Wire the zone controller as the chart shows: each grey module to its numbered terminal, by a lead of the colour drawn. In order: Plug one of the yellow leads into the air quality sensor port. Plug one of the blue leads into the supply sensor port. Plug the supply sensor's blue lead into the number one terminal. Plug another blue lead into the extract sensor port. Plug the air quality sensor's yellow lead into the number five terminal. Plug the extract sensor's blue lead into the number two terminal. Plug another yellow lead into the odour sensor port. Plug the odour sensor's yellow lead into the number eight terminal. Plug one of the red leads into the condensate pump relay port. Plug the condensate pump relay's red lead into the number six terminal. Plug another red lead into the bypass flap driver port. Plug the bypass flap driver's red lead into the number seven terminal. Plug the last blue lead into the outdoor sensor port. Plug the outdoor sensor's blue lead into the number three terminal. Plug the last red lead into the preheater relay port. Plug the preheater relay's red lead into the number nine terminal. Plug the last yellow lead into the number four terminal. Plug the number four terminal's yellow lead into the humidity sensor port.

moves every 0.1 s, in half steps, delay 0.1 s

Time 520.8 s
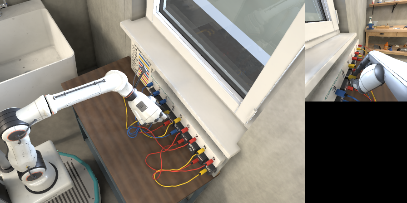C556 R530758411552580531551500414002t524549676i523581677m510564588r485561579l469560572e388713364

R510498505501498502500
R508498504
R503498501
hold
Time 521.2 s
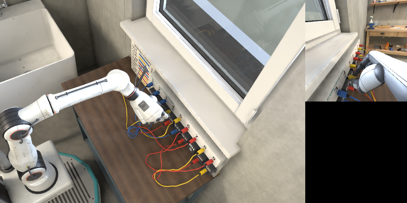C556 R531758412551580531552500415002t524549676i523581677m510564588r485561579l469560572e390714365

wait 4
R500498500
R503500503
R505500502
R503500503
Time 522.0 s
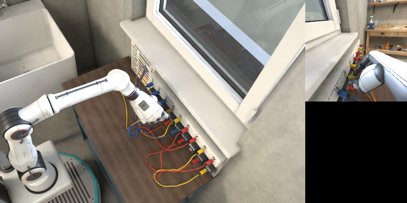C556 R532758413551580531552500415002t524549676i523581677m510564588r485561579l469560572e391714366

R503498501
R503498501
R505498502t500510498i501492498m500500501
R505500502t501512497i502490497
